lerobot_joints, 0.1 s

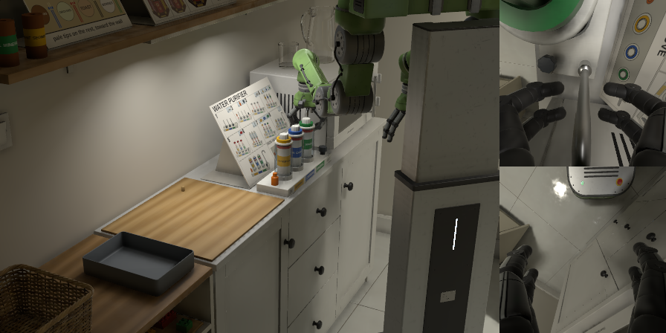R joints -13 -40 69 89 105 165 28, 366 -130 936, 0 0 -100, 0 100 0, 126, tips 18 -74 147, 18 74 147, -18 74 147, -18 -74 147. L joints -4 13 44 49 136 131 10, 592 145 910, 4 -7 -100, 60 80 -3, 45, tips 19 31 131, 18 -29 130, -18 -29 131, -18 28 130. Torso joints 747. Base. Camera -1679 1009 1749, 89 -25 -38, -27 -96 -1
{"right_j1.pos": -13.3, "right_j2.pos": -39.8, "right_j3.pos": 69.3, "right_j4.pos": 88.9, "right_j5.pos": 104.7, "right_j6.pos": 165.0, "right_j7.pos": 28.0, "right_grip.pos": 100, "right_thumb_x.pos": 18.4, "right_thumb_y.pos": -73.8, "right_thumb_z.pos": 146.7, "right_index_x.pos": 18.4, "right_index_y.pos": 73.6, "right_index_z.pos": 146.7, "right_middle_x.pos": -18.4, "right_middle_y.pos": 73.6, "right_middle_z.pos": 146.7, "right_ring_x.pos": -18.4, "right_ring_y.pos": -73.6, "right_ring_z.pos": 146.7, "left_j1.pos": -4.0, "left_j2.pos": 13.3, "left_j3.pos": 44.1, "left_j4.pos": 49.2, "left_j5.pos": 136.1, "left_j6.pos": 131.3, "left_j7.pos": 10.4, "left_grip.pos": 35, "left_thumb_x.pos": 18.5, "left_thumb_y.pos": 31.3, "left_thumb_z.pos": 131.5, "left_index_x.pos": 18.4, "left_index_y.pos": -29.3, "left_index_z.pos": 130.2, "left_middle_x.pos": -18.4, "left_middle_y.pos": -28.7, "left_middle_z.pos": 130.5, "left_ring_x.pos": -18.4, "left_ring_y.pos": 28.0, "left_ring_z.pos": 130.2, "t1.pos": 747.1, "forward.pos": 0.0, "left.pos": 0.0, "turn_left.pos": 0.0}

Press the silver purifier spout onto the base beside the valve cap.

{"right_j1.pos": -13.3, "right_j2.pos": -39.8, "right_j3.pos": 69.2, "right_j4.pos": 88.9, "right_j5.pos": 104.7, "right_j6.pos": 165.0, "right_j7.pos": 28.0, "right_grip.pos": 100, "right_thumb_x.pos": 18.4, "right_thumb_y.pos": -73.8, "right_thumb_z.pos": 146.7, "right_index_x.pos": 18.4, "right_index_y.pos": 73.6, "right_index_z.pos": 146.7, "right_middle_x.pos": -18.4, "right_middle_y.pos": 73.6, "right_middle_z.pos": 146.7, "right_ring_x.pos": -18.4, "right_ring_y.pos": -73.6, "right_ring_z.pos": 146.7, "left_j1.pos": -4.0, "left_j2.pos": 13.3, "left_j3.pos": 44.9, "left_j4.pos": 49.0, "left_j5.pos": 135.4, "left_j6.pos": 132.3, "left_j7.pos": 9.7, "left_grip.pos": 35, "left_thumb_x.pos": 18.7, "left_thumb_y.pos": 30.5, "left_thumb_z.pos": 131.5, "left_index_x.pos": 18.4, "left_index_y.pos": -29.8, "left_index_z.pos": 130.0, "left_middle_x.pos": -18.4, "left_middle_y.pos": -30.0, "left_middle_z.pos": 130.6, "left_ring_x.pos": -18.4, "left_ring_y.pos": 29.1, "left_ring_z.pos": 130.3, "t1.pos": 747.1, "forward.pos": 0.0, "left.pos": 0.0, "turn_left.pos": 0.0}
